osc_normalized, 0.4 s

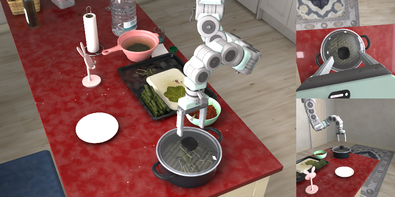R 204 388 232, 3 15 -99, 85 52 11, 94. Base. Camera 375 1473 1335, 0 -75 -66, -100 1 -1

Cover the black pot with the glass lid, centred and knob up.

[0.005, 0.004, 0.081, 0.024, -0.002, 0.001, -0.71, 0.000, 0.000, 0.000]
